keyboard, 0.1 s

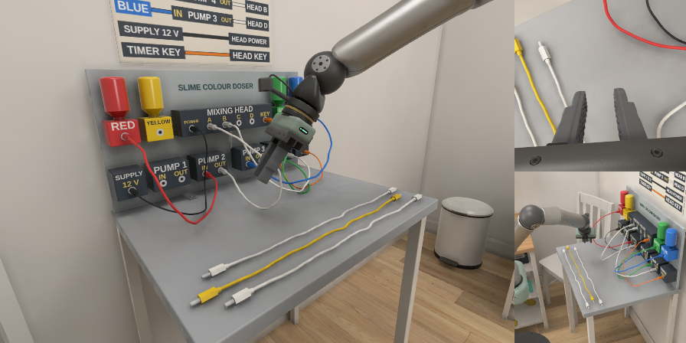R 4 155 509, -56 82 -15, -26 -1 96, 26. Camera 287, -1 28 96, 100 4 0

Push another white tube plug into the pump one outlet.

> a9 f6 s21 q3
